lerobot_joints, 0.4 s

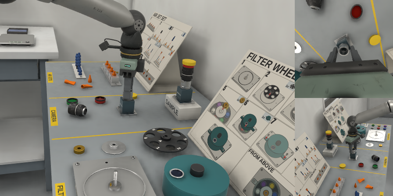R joints -16 52 -3 59 3 69 37, 693 165 930, 0 0 -100, 41 91 0, 42. Torso joints 496. Camera 431 -694 1292, 33 86 -39, 94 -32 9
{"j1.pos": -15.9, "j2.pos": 52.3, "j3.pos": -3.5, "j4.pos": 59.0, "j5.pos": 2.7, "j6.pos": 68.7, "j7.pos": 36.8, "grip.pos": 38, "t1.pos": 496.0}

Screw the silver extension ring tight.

{"j1.pos": -10.7, "j2.pos": 52.5, "j3.pos": 7.1, "j4.pos": 58.6, "j5.pos": -6.0, "j6.pos": 69.3, "j7.pos": -9.9, "grip.pos": 38, "t1.pos": 496.0}
